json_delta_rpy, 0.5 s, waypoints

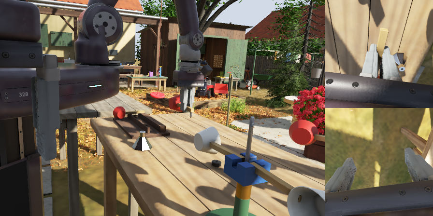R 316 -248 262, 0 0 -100, 39 92 0, 94. L 230 429 181, 0 -1 -100, -66 -75 1, 11. Base. Camera 536 -349 349, -45 87 -21, 89 46 5

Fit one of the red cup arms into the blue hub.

{"right": {"position": {"x": 0.4, "y": -0.3, "z": -0.2}, "rotation": {"roll": 0.1, "pitch": 0.0, "yaw": 0.0}}, "left": {"position": {"x": 117.4, "y": -94.0, "z": 21.1}, "rotation": {"roll": -0.8, "pitch": -0.5, "yaw": -33.1}, "grip": 0.00}}
